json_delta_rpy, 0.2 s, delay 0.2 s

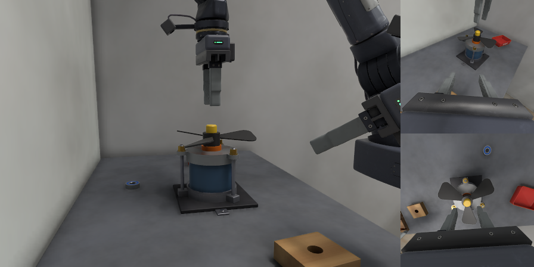R 511 -279 211, 0 0 -100, -24 -97 0, 46. L 443 -35 157, 35 -77 -53, -91 -41 0, 56. Base. Camera 790 268 235, -41 -90 -15, -91 42 -1

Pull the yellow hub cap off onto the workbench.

{"right": {"position": {"x": -0.3, "y": 0.1, "z": -18.1}}}
